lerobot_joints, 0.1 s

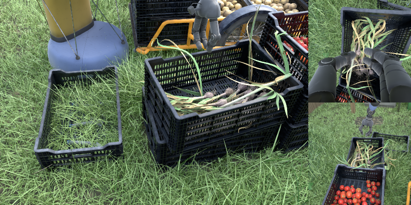R joints 111 21 -120 78 -74 8 -7, 966 -197 641, 20 -18 -96, -85 45 -26, 22, tips 0 -23 176, 15 21 178, -15 21 178. Torso joints 312. Camera 1357 -1058 1251, -42 57 -71, 79 61 2
{"j1.pos": 110.9, "j2.pos": 21.0, "j3.pos": -120.3, "j4.pos": 77.7, "j5.pos": -74.0, "j6.pos": 7.7, "j7.pos": -7.0, "grip.pos": 14, "thumb_x.pos": 0.0, "thumb_y.pos": -22.9, "thumb_z.pos": 176.4, "index_x.pos": 15.2, "index_y.pos": 21.4, "index_z.pos": 177.9, "middle_x.pos": -15.2, "middle_y.pos": 21.4, "middle_z.pos": 177.9, "t1.pos": 312.5}

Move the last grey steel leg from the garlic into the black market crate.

{"done": true}
